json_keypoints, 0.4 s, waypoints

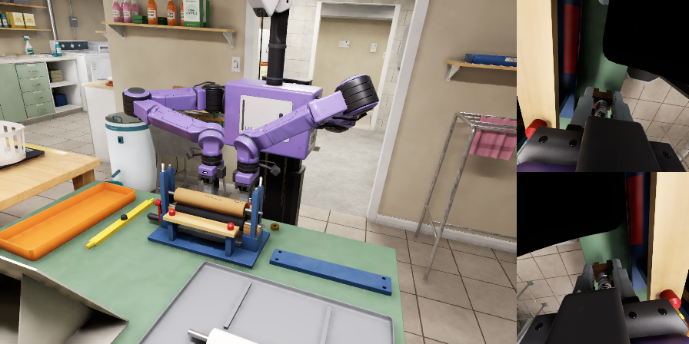R 352 -92 69, -1 0 -100, 100 7 -1, 31. L 346 35 68, -1 0 -100, -100 -6 1, 31. Base. Camera 1192 385 586, -86 -32 -40, -37 93 6
{"right": {"points": [352.7, -92.3, 188.8, 326.3, -94.1, 69.0, 377.2, -90.6, 68.6]}, "left": {"points": [346.6, 34.5, 187.9, 320.2, 33.5, 68.1, 371.1, 36.5, 67.7]}, "base": [0.0, 0.0, 0.000]}

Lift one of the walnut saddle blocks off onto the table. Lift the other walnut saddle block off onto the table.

{"right": {"points": [351.8, -92.3, 156.2, 328.5, -93.7, 36.3, 374.4, -90.6, 36.1]}, "left": {"points": [346.4, 34.8, 156.1, 323.1, 33.6, 36.2, 368.7, 36.2, 36.0]}}
